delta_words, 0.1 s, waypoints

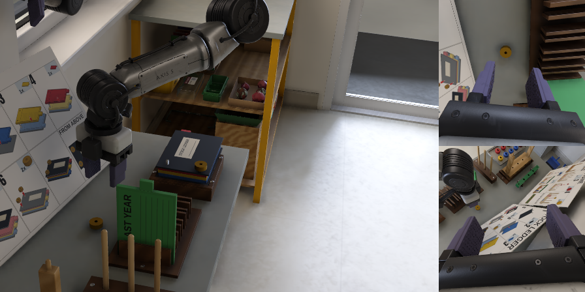R -354 377 1076, 27 57 -78, -73 -40 -55, 94. L -178 669 994, 0 100 0, 89 0 -46, 48. Base. Camera 794, 4 51 86, 100 -7 0

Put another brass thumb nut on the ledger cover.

R right 0 tipaway 0 L left 18 down 9 near 13 ccw 12 B500500500
